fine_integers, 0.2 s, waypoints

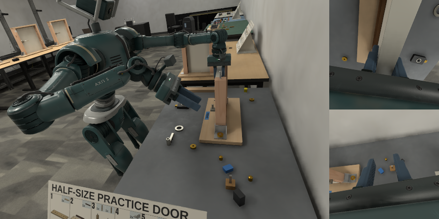R 525 -309 1095, 81 7 -58, 9 -100 0, 38. L 567 155 994, 0 1 -100, -100 0 0, 24. Base. Camera 625 -840 1378, -32 82 -48, 95 29 -14
52487,-30933,109494,-27574,-1315,-14177,3797,56655,15505,99361,-22221,22177,115,2387,0,0,0

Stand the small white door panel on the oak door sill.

52450,-30917,109530,-27568,-1318,-14184,3797,56623,15494,99567,-22216,22158,-88,0,25,24,0
